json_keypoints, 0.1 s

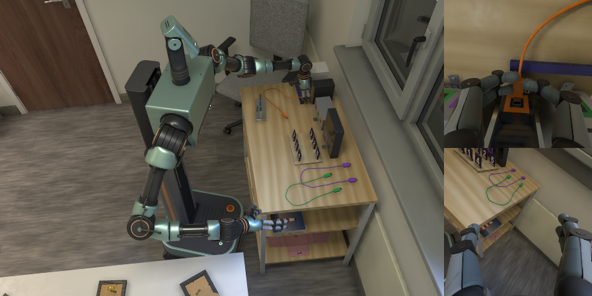R 446 -246 142, 61 62 -49, 79 -47 38, 126, tips 0 -75 146, 12 74 147, -12 74 147. L 490 601 38, 9 -1 -100, -32 95 -4, 7, tips 0 15 130, 12 -7 131, -12 -12 131. Base. Camera 547 -1024 1558, -21 60 -77, 97 25 -8
{"right": {"points": [373.4, -320.7, 201.3, 388.5, -211.7, 114.0, 504.4, -280.6, 170.1], "thumb": [0.0, -74.9, 145.6], "index": [11.5, 73.6, 146.7], "middle": [-11.5, 73.6, 146.7]}, "left": {"points": [479.2, 601.2, 157.0, 486.1, 613.4, 37.1, 494.8, 587.7, 38.0], "thumb": [0.0, 14.7, 130.1], "index": [11.5, -6.7, 131.3], "middle": [-11.5, -12.5, 131.2]}, "base": [0.0, 0.0, 0.000]}

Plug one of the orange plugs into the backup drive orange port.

{"left": {"points": [479.5, 602.4, 156.9, 487.8, 610.1, 37.1, 494.2, 591.1, 38.0], "thumb": [0.0, -1.5, 119.1], "index": [11.5, 7.2, 122.3], "middle": [-11.5, 1.5, 123.2]}, "base": [0.1, 0.0, 0.000]}
